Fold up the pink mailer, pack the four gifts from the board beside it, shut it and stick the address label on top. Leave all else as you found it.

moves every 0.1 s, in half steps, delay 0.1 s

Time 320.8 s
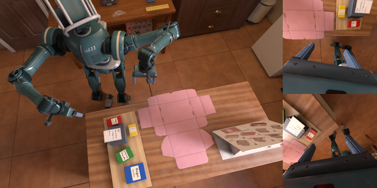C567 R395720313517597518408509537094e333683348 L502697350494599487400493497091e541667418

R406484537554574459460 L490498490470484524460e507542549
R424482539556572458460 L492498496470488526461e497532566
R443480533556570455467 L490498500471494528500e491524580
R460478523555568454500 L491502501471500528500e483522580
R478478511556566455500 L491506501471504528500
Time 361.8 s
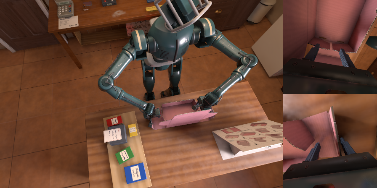C567 R521781322518598502403518484065e448697349 L599765333500600499483501598066e653694384

R520480501502500486500
R514460500505500472500
R517446503502498462500
R522444504499498454500 L498526511503500500500
R526448506499498447500
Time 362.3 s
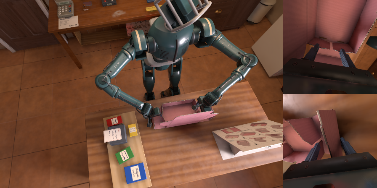C567 R524774323536593505408536485067e443698352 L599765333500600498483502598068e653694384

R526456506498496445500
R529466506494496450500
R535472507493496459537e478514525 L500530507
R542478507488496472500e493506510
R543480506482498486500
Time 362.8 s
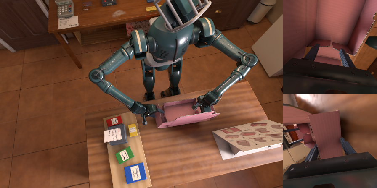C567 R529764325569572502429568480073e432702363 L599765333500600499482501598067e653694384

R545482505480500492500
R551482503480500492500
R556484502479498491500
R556486502479498491494
R555490505487498492500
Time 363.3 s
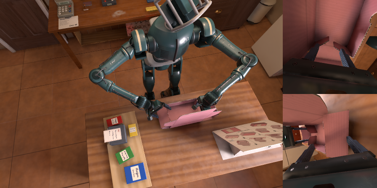C567 R539758325571569486431564466104e434700361 L600765333501600498482502598068e653694384

R552496507
R541506506501496492500
hold
hold
hold
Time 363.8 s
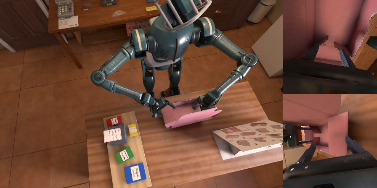C567 R544755326571568485432563464098e437699358 L600765333501600498482502598068e653694384

R496500483505488494500
R475484468511480495500e488508511
R453482465513484498500
R435502480519494506500
R436534486520500511500
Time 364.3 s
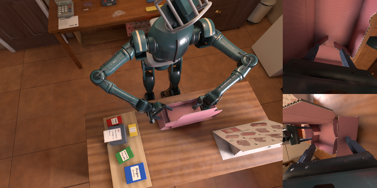C567 R537753321572570497434566463099e435700360 L600765333501600498482502598068e653694384

R450562491518500512500
R474578494515500511500
R494578495511502509500
R500552497506502505500
hold
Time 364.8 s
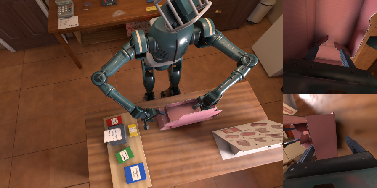C567 R528770319565576507428564473099e436705359 L600765333501600498482502598068e653694384

hold
hold
R502502499
hold
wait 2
R531498505501498492506
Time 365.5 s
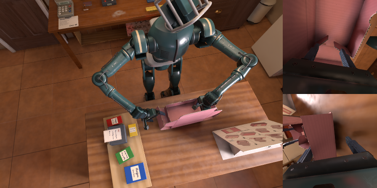C567 R528770319565576507428564473099e436705360 L600765333501600498482502598068e653694384

R556494514500498486500e520506483
R551484513499498488500e514500488
R532470507497498492500
R525466504494500495500
R529468506489500495500
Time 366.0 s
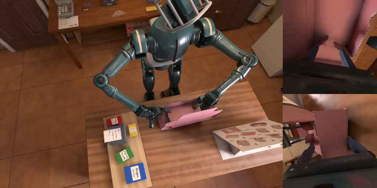C567 R539764322571570506434569470106e439705357 L600765333501600498482502598068e653694384

R532474504485500496500
R532480500482500495500
R535484497481500494500
R539486499481500494494
R538490502487500495500
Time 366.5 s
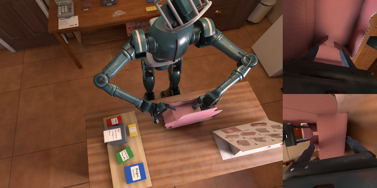C567 R547759323574567496437567461106e440704356 L600765333501600498482502598068e653694384

R531494502
R518496502
R510498500500498500500
Re500494497
hold
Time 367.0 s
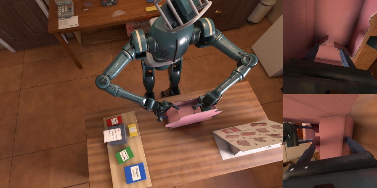C567 R552758324574567493437566458101e443703354 L600765333501600498482502598069e653694384

hold
hold
R504514495498504514484
R503528493492512530471
R500534490491516539500
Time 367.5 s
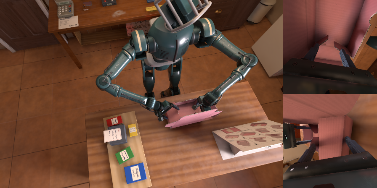C567 R552759323569572490432560458093e444701352 L600765333501600498482502598069e653694384

R500536490490516541470
R497536490488518545500
R499538491485520548479
R496538491485522548500
R493540490485520545492e588496469
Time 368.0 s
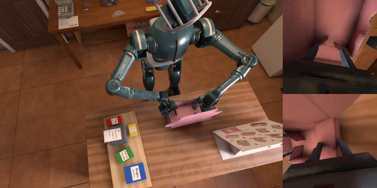C567 R551768321528591468407518468050e464697341 L600765333501600498482502598069e653694384

R494542492486516532500e571504479
R494544495488510518493e546514489
R492542496493504507494
R495538496498500501487
R490524497
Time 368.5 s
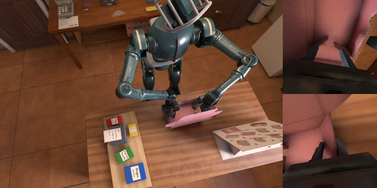C567 R550777320511590458403500475040e474698339 L600765333501600498482502598069e653694384

R488510496500500500477
R487508495
R488508496503498500490
R488508496501498502490
R487508495501500502500
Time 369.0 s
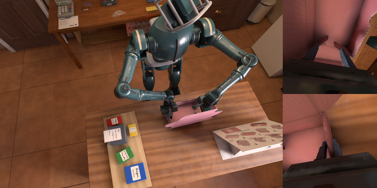C567 R548778320512590457403501475020e472699339 L600765333501600498482502598069e653694384

R488514496
R488520496
R490528497
R490534497
R490532497
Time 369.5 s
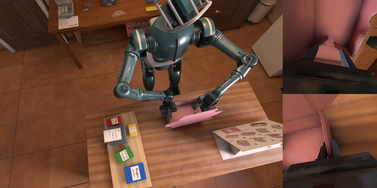C567 R547779319512589456403501475014e471700340 L600765333501600498482502598069e653694384

R492528499502500503496
hold
R493526497
hold
hold
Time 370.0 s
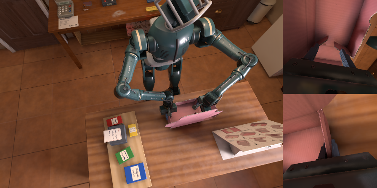C567 R547779320511590457403500475012e472701339 L600765333501600498482502598069e653694384

hold
hold
hold
hold
R498522497502498499494
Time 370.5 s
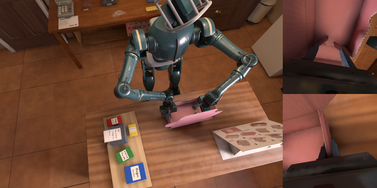C567 R547779320511590457403500476012e472701339 L600765333501600498482502598069e653694384

R500520497
hold
hold
R502526499
R502532499500498500507
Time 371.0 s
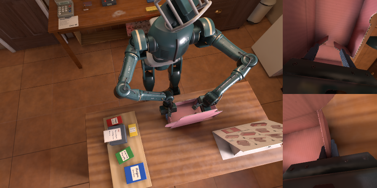C567 R546780320510590458403500476009e472701339 L600765333501600498482502598069e653694384

R503536498e504512499
R502540499e507516500
R502540499e507516500
R500540497500498500527e506520501
R500540497500498503500
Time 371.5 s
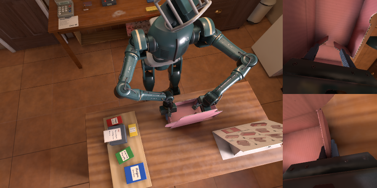C567 R547780320511591459403500475018e472700339 L600765333501600498482502598069e653694384

R494536495494500509500
R489534491492500516500
R486534490489502520500
R487534492489502515500
R493534493493502507500
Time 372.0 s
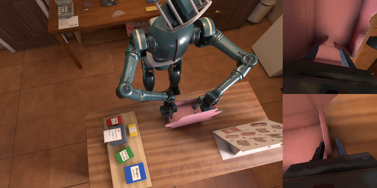C567 R545780320503591458404491474037e475700339 L600765333501600498482502598069e653694384

R498520494496502498500
R504506495497502490500
R507496495495502486500
R507490495496502488500
R505492497499502491500
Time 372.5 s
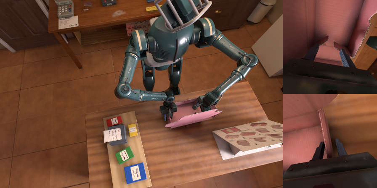C567 R546779320509590458403498474037e473700339 L600765333501600498482502598069e653694384

hold
hold
hold
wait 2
R498504497
hold
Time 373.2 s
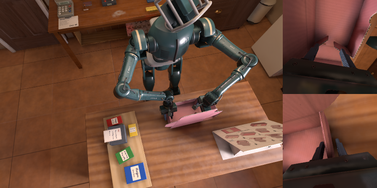C567 R547778320511590458403500475037e471700339 L600765333501600498482502598069e653694384

hold
hold
R500502497500500500474
hold
hold
hold
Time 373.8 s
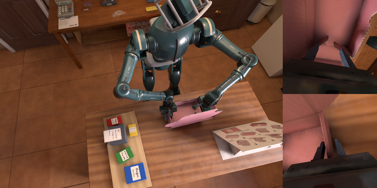C567 R547778319511590457403500475027e471700339 L600765333501600498482502598069e653694384

hold
hold
R499504498501500502497
R499506498
R502512499e506500498
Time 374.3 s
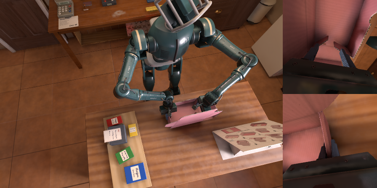C567 R546778319511590458403500475010e471700339 L600765333501600498482502598069e653694384

R502522499e506502498
R502528499500500500496
hold
hold
hold
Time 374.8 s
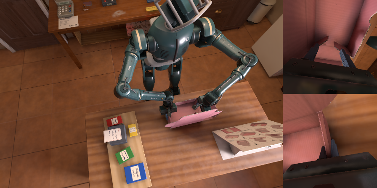C567 R546779319510590457403500476009e472700339 L600765333501600498482502598069e653694384

hold
hold
R502528499
R502534499
R502540499
R503544500503498500506
